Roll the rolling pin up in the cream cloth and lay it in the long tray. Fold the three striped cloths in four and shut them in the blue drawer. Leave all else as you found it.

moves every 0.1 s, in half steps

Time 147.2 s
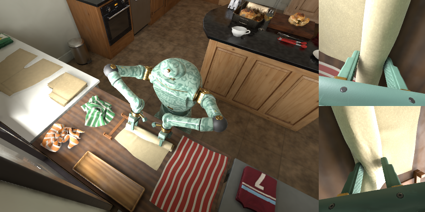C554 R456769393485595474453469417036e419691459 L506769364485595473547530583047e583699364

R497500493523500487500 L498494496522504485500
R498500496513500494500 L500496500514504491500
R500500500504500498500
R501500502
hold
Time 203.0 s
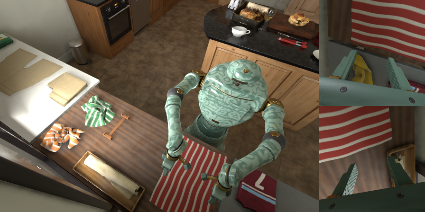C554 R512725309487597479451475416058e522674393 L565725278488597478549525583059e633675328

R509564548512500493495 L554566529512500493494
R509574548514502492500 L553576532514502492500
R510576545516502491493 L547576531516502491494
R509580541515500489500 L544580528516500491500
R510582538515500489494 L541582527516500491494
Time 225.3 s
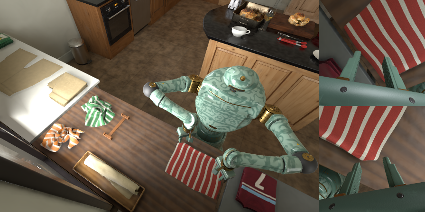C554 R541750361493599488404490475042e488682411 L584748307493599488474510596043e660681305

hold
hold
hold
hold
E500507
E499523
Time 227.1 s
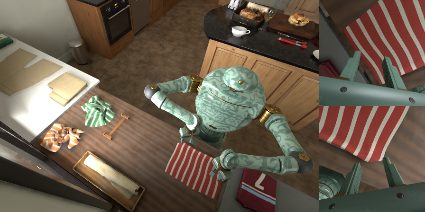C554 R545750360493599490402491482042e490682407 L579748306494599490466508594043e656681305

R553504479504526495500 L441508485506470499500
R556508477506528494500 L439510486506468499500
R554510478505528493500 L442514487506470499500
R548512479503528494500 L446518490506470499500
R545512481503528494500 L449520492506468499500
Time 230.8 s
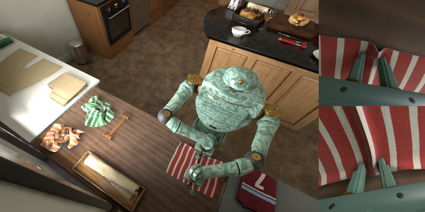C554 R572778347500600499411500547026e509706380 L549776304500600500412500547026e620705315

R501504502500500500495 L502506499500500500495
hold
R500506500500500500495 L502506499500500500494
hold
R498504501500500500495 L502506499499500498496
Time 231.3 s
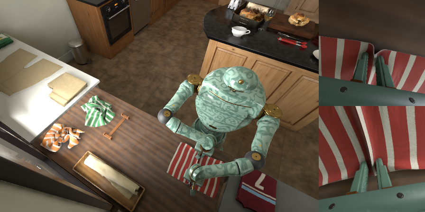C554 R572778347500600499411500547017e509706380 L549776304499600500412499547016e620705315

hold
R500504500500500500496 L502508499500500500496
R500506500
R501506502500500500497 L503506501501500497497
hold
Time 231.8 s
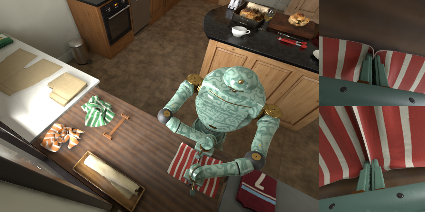C554 R572778347500600499412500547002e509706380 L549776304500600500412500547003e620705315

R500504500 L502506499500500500500
hold
hold
L502508499499500498495
R501506502
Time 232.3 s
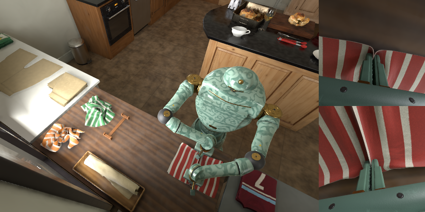C554 R572778347500600499412500547002e509706380 L549776304499600500412499547002e620705315

L502506499
hold
hold
R500504500
hold
hold
R501506502
hold
hold
L502508499
R500504500
L502506499
hold
R501506502
hold
hold
L502508499
R500504500
L502506499
hold
R501506502
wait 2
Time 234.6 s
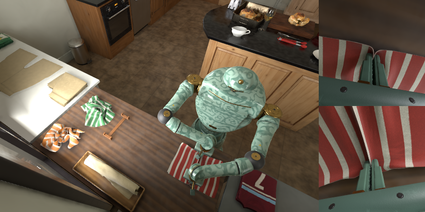C554 R572778347500600499412500547002e509706380 L549776304500600500412500547002e619705315

L502508499
R500504500
L502506499
R501506502
hold
hold
L502508499
hold
R500504500 L502506499
hold
R501506502
hold
hold
L502508499
hold
R500504500 L502506499
hold
R501506502
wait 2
L502508499
hold
R500504500 L502506499
hold
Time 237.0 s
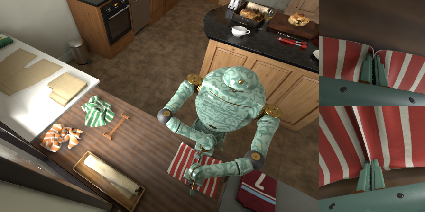C554 R572778347500600499412500547002e509706380 L549776304500600500412500547002e619705315

R501506502
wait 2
R500494500 L502496499
R501482502502500499500 L502482499
R501466502 L502466499500498500500
R501456502 L502454499
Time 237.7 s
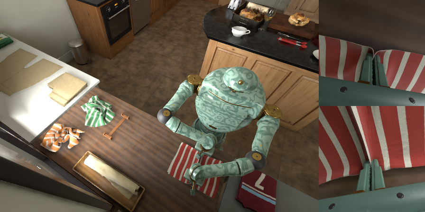C554 R572775347500600500412500547002e509704380 L549774304500600500412500547002e620703314

R501452502503500501500 L500452500
R501456502 L500456500
R501464502 L500466500
R501478502 L500476500
R501488502 L500488500
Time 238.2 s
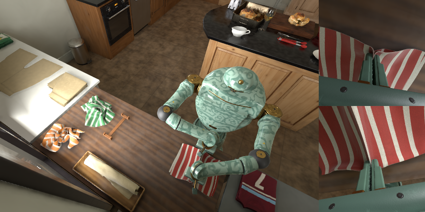C554 R572764347500600501412500547002e509698380 L550763304500600500411500546002e621697314

hold
hold
hold
hold
L499510503
L499520503500500500510
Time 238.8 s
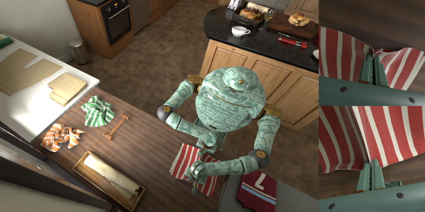C554 R572763347500600501412500547002e509697380 L549764304500600500411500546004e621697314

L501522502500500500508
R500500500 L501518502500500500528
L501510502
hold
L500500500
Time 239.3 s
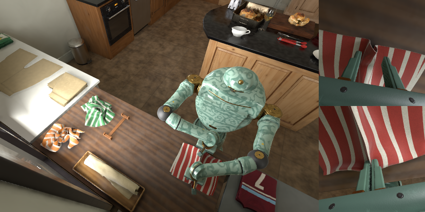C554 R572764347500600501412500547002e509698380 L549767304500600500411500546040e620699314

L500500500500500500536
L501498502
L501496502
hold
L500496500
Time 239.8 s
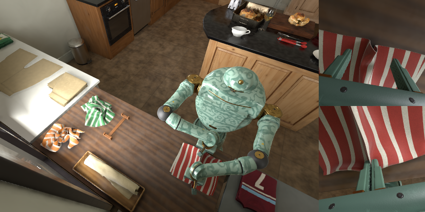C554 R572764347500600501412500547002e509698380 L549767304500600500411500546076e620699314

hold
hold
L505512504499500503494
L507524508499500503486
L508530509
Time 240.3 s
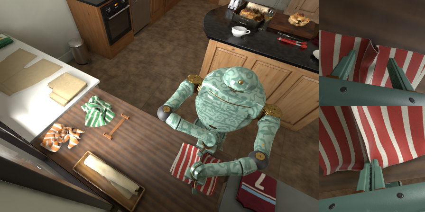C554 R572764347500600501412500547002e509698380 L550770305499600500411499546062e622700314

L505530509500500500494
L504524507
L503518505
hold
hold
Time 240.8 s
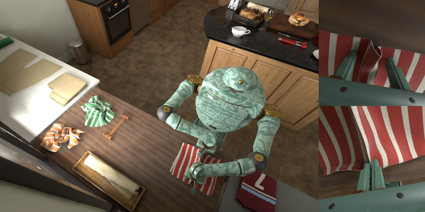C554 R572764347500600501412500547002e509698380 L551775306499600500411499546056e622704313

L500498500
L500498500500500500484
hold
hold
hold
L501500502500500500484
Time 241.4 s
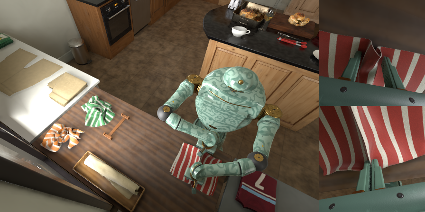C554 R572764347500600501412500547002e509698380 L551775306499600500411499546040e622704313

hold
hold
hold
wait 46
L500498500498500501490
L500498500498500501490
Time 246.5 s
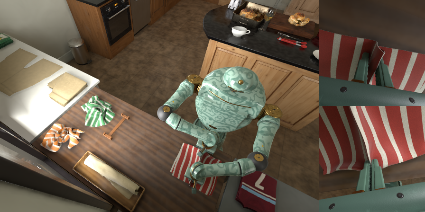C554 R572764347500600501412500547002e509698380 L551775306499600499411499546014e622704313

L503498501500500500495
hold
hold
hold
hold
hold
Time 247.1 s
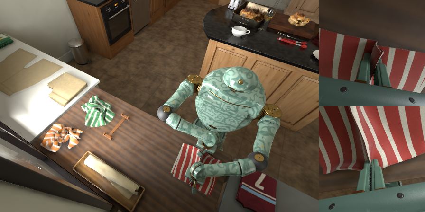C554 R572764347500600501412500547002e509698380 L551775306499600500411499546008e622703313

L498498501500500500495
hold
hold
hold
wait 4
R501496502 L501482502
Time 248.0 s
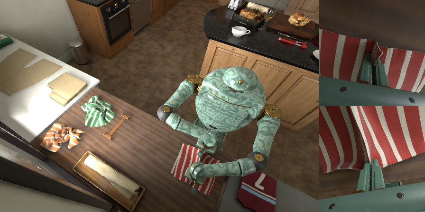C554 R572764347500600501412500547002e509698380 L551775306499600500411499546004e622703313

R501492502 L501462502
R501482502500498500500 L500444500
R500476500 L500436500499500498500
R500468500497498499500 L501430502
R500462500497498499500 L501428502502498499500
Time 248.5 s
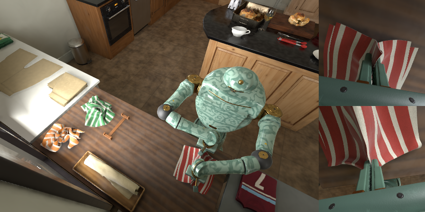C554 R572759347500600500411500546002e508695381 L551761306500600499411500546004e623695313

R500452500500496500500 L503430498502496499500
R498442501500494500500 L505430497500494500500
R498434501500492500500 L504432495500492500500
R496430500500492500500 L504436495500492500500
R492434498501490502500 L507442492500490500500
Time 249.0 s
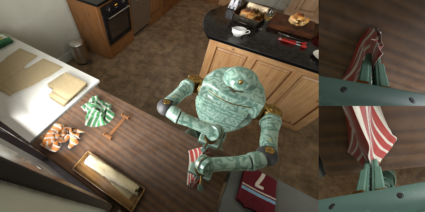C554 R571743346500600500409501540002e508685383 L552743305500600500409500541004e624684314

R489442497501486502500 L510450485501486502500
R487460494500480504500 L513464483500480504500
R482478489502476508500 L515478482500474507500
R479486487502472511500 L516486479501472509500
R477488483501472509500 L517488474501472509500
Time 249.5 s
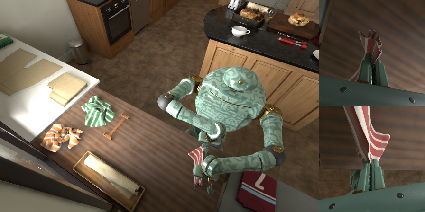C554 R567734344495600500403495522002e510676385 L555734300495600500403495523004e630680312

R473488481501472509500 L521490472501472509500
R471490477501472509500 L523490471501472509500
R471492473501472509500 L523492471502472508500
R470494471502472511500 L522492469501472509500
R470494471500472512500 L519494468501472509500
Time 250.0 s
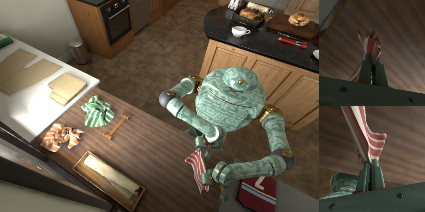C554 R559732337487599499401487496002e511671385 L560732292487599498401487497004e639681308

R470494469499472510500 L517496469501472509500
R471496466499472510500 L514496471499472510500
R472498463497474511500 L513498470495472512500
R472498459494474513500 L512498468494472513500
R470498455493474511500 L509498467494474513500
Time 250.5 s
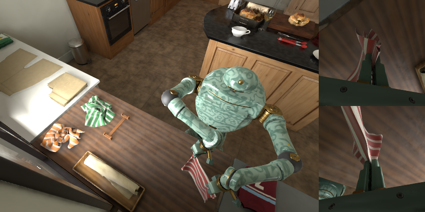C554 R551731327479597493407477472002e514669384 L564731283479597492407477472004e646683306

R466498453493474511500 L509498467495474512500
R466498448494474513500 L508498466495474512500
R466498448495474512500 L506498466494474510500
R466498445495474512500 L504498467493474511500
R464500445494472513500 L502500467494472513500
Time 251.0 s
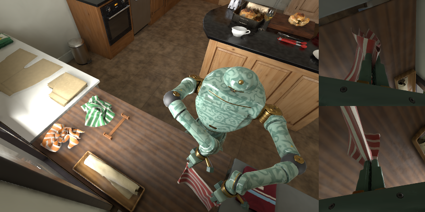C554 R542731313472594482419466452002e517669382 L566731274472594481419466452004e651686305

R465500444493474511500 L499500466494474513500
R464500442493474511500 L496498465493474511500
R463500440490474510500 L493498467492474509500
R463500440490476510500 L491500468490476510500
R463504440489476509500 L490504467489476509500
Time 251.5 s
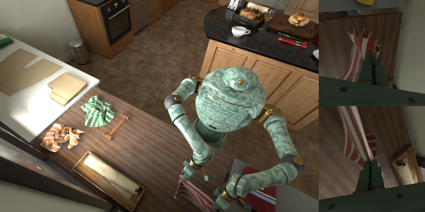C554 R532731297469589468437455437002e518673379 L564732265468589468436455437004e651688304

R465506439489476509500 L490504467489476509500
R464506438489478509500 L489504465489478509500
R465504439489478509500 L489504465489478509500
R467506443491480508500 L488506468491478508500
R474506455491484505500 L489504476492484507500
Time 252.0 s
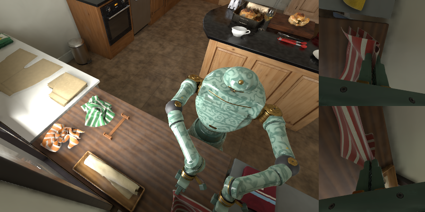C554 R524733282470584455453446430002e520681375 L561733256470584455452446431004e646691305

R482502469493490504500 L494502485495490503500
R492500486 L499498494497494502500
R498498497498498501500
hold
hold
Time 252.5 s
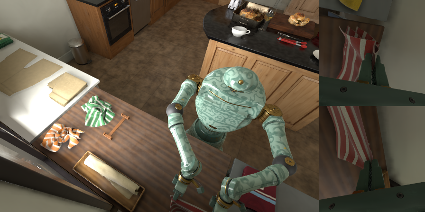C554 R520734276471582450459443429002e521684374 L560734253471582450459442429004e645692305

hold
R501500502
hold
hold
hold
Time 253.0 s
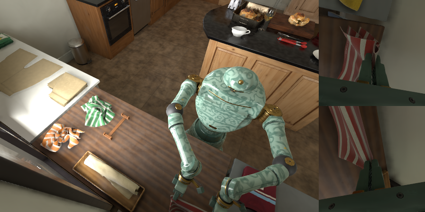C554 R520734276472582450459443429002e521684374 L560734253471582450459442429004e645692305

hold
hold
hold
hold
hold
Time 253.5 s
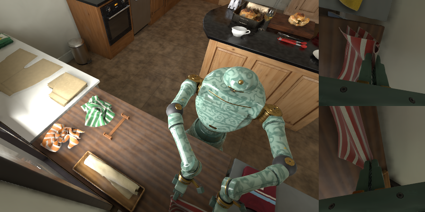C554 R520734276472582450459443429002e521684374 L560734253471582450459442429004e645692305

hold
hold
hold
hold
hold
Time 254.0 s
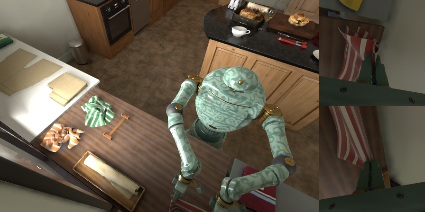C554 R521734276472582450459443429002e521684374 L560734253471582450459442429004e645692305

hold
hold
hold
hold
hold
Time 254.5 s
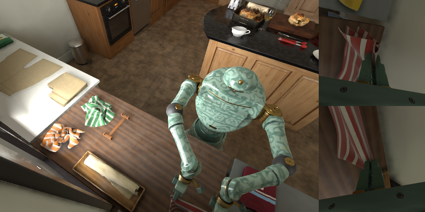C554 R521734276472582450459443429002e521684374 L560734253471582450459442429004e645692305

R501510506 L503510505
R505524513 L507524512
R510534522500502500500 L512532521
R515532530 L519530528503500501500
R521524541502500499500 L525524539
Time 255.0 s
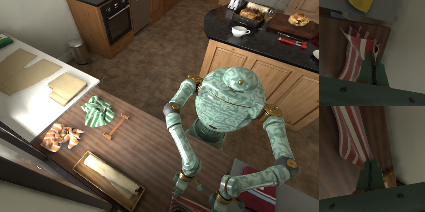C554 R523741281472582450458443429002e517685376 L563741258471582451459443429004e649694304

R526516545 L527516547503500498500
R528512549503500498500 L529512550
R526512550 L531512549503500498500
R527512547503500498500 L527514547503500498500
R527518547504500500500 L527518547503500498500
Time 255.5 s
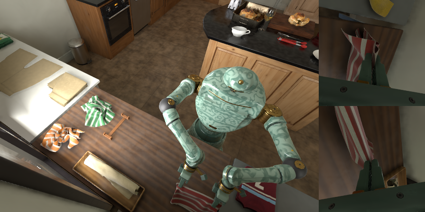C554 R530745294473584452458445428002e511682381 L570745270472584453458445428004e657695303

R525524543504502500500 L526524545503500498500
R524530542503502498500 L525528543505500497500
R523534540505500497500 L523532540
R522534538 L522534538503500498500e516506500
R522536538503500498500 L522536538503500498500
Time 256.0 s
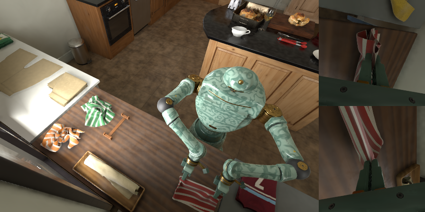C554 R537754304474585455457448426002e509683383 L576754281474586455457448426004e663697303

R521536536503500498500 L521534536503500498500
R521538536503500498500 L521536536503500498500
R522536534503500498500 L521536536504498500500
R523538535503500498500 L522536538504500500500
R521538536503500498500 L522536538503500498500
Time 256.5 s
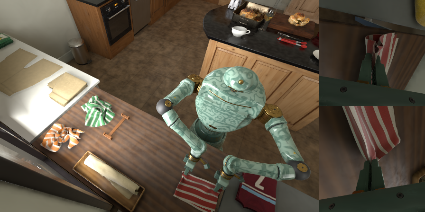C554 R542764314476587458456451425002e507686383 L582764291475587458456451424004e666702303

R521536536503500498500 L521536536503500498500
R521536536503500498500 L519536537503500498500
R522534538504500500500 L522534538503500498500
R522532538 L522532538503500498500e507512500
R520526530502500499500 L518524531e503506501
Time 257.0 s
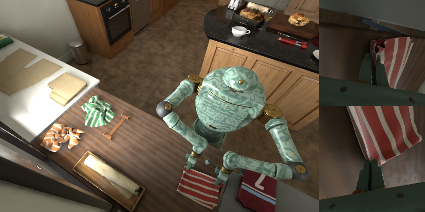C554 R548773324476589460455454424002e508691382 L587773300477589460455454423004e668706303

R513516518 L512514521502500499500
R505506509502500499500 L506506510
hold
R501500502 L501502502502500499500
hold
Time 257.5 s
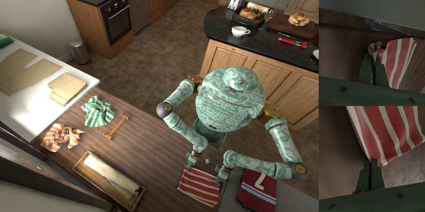C554 R549775325477589461455455423002e508692382 L588774302477589461455455423004e669707303

hold
hold
R500496500500500500512 L500498500500500500510
R501492502500500500526 L501494502500500500524
R503488505 L503488505
R507486512500500500506 L507486512500500500506
